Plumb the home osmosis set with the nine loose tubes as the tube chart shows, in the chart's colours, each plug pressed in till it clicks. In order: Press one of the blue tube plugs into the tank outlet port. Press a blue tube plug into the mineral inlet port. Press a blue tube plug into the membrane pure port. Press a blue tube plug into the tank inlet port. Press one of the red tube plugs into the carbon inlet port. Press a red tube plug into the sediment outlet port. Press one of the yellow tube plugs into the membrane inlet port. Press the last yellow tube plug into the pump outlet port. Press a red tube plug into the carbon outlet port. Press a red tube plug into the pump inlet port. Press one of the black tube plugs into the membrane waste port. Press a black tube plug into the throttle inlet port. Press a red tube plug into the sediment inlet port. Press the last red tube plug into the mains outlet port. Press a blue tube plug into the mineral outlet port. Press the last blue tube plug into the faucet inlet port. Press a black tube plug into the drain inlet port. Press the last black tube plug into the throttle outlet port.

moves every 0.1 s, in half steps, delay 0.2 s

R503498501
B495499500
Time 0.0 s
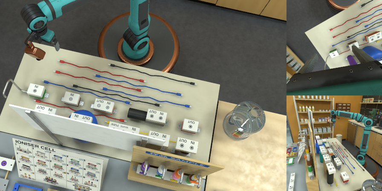C570 R402845440500600500590500457110

B482496500
B467492500
B457490500
B456490500
B465493500
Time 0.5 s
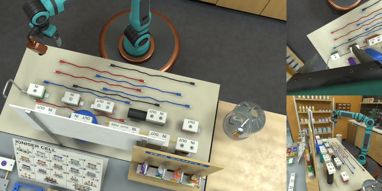C570 R405845452500600500590500457110

B481496500
hold
hold
hold
hold
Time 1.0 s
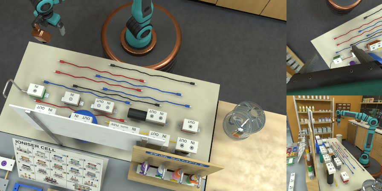C570 R407845461500600500590500457110

hold
hold
hold
E488509
E461527
E429550
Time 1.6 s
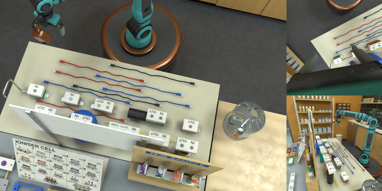C570 R407845461500600500590500457110

E406566
E404568
E423554
hold
hold
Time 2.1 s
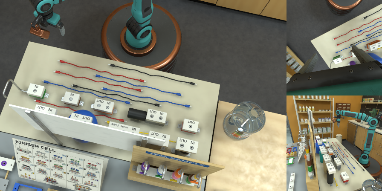C570 R407845461500600500590500457110

hold
hold
hold
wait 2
R527492500493498503500
R550486498485498505500
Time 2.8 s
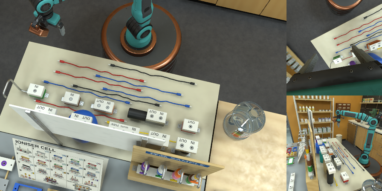C570 R407845461500600500590500457110

R577478499477496508500
R590474498474494510500
R599474496472494511500
R607472493467494510500
R613470494465494511500
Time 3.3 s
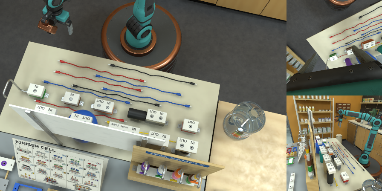C570 R420842461495599487592499460110

R619468494464492511500
R624466496462492514500
R628466495462492513500
R630464496460492513500
R631464495460492513500
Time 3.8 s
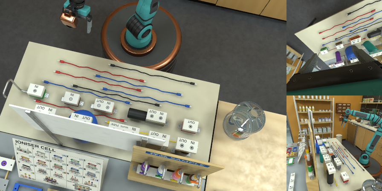C570 R441837459489593466593498464110

R631462497460492513500
R630462496460492512500
R628462497460492512500
R625462497462492512500
R619464498464492511500
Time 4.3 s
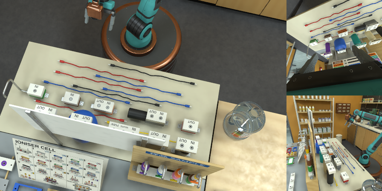C570 R467830458483580442595498469110

R612466497466492510500
R599470498469492509500
R589472498473492508500
R578476497475494507500
R572476498477494506500
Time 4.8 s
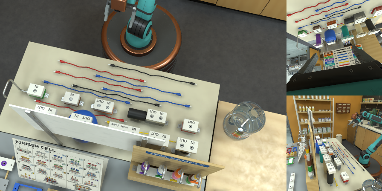C570 R491823457480561424597499475110

R567478497479494505500
R553482497484496504500
R532490496490496502500
hold
hold
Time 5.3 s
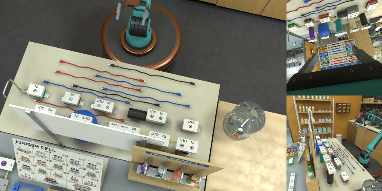C570 R502819457480550416597500477110

R503498497
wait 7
R502500498
hold
hold
R513520487508508490460
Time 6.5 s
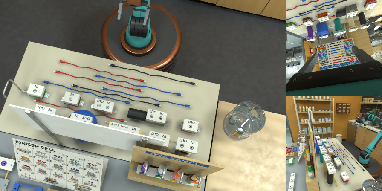C570 R503819457481550415598500478110

R529540475516516480460
R546564459522522470460
R557578450524524467460
R566586447523526464470
R571588447522528465500
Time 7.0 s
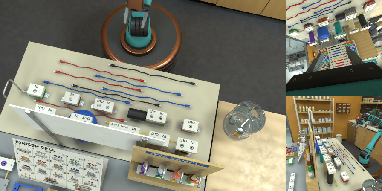C570 R507825453480558421595492470056

R570588447522530464500
R569586448521530464490
R567584451521530465500
R565582453520530466500
R563580454520532465500
